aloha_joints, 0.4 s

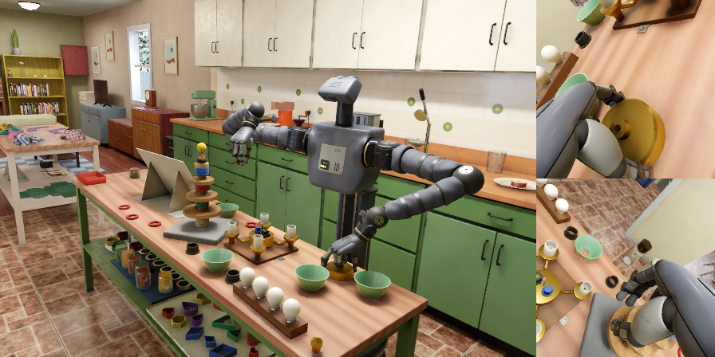R joints 100 65 -68 132 -97 89 -126, 429 -211 321, 0 0 -100, 98 21 0, 25, tips 15 27 125, 24 66 125, 6 67 125, -10 41 66, -22 39 59. L joints 84 79 -115 124 64 -28 9, 409 261 22, 0 0 -100, -71 71 0, 87, tips 15 3 124, 24 -98 125, 6 -99 125, -10 -40 60, -21 -39 54. Torso joints 630. Base. Camera 1496 921 663, -71 -66 -26, -69 73 3
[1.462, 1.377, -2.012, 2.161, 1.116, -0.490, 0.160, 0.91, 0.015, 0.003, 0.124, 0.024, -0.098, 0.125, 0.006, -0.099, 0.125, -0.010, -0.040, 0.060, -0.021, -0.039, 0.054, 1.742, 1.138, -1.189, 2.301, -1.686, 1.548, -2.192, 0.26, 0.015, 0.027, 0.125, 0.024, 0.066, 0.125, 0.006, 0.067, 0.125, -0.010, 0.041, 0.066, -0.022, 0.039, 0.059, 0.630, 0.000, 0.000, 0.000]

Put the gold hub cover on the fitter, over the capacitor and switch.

[1.505, 1.391, -1.975, 2.204, 1.166, -0.562, 0.156, 0.75, 0.015, -0.013, 0.125, 0.023, -0.089, 0.127, 0.007, -0.092, 0.125, -0.010, -0.041, 0.057, -0.021, -0.040, 0.053, 1.742, 1.140, -1.188, 2.301, -1.685, 1.548, -2.193, 0.25, 0.015, 0.027, 0.125, 0.024, 0.066, 0.125, 0.006, 0.067, 0.125, -0.010, 0.041, 0.065, -0.021, 0.039, 0.059, 0.630, 0.000, 0.000, 0.000]
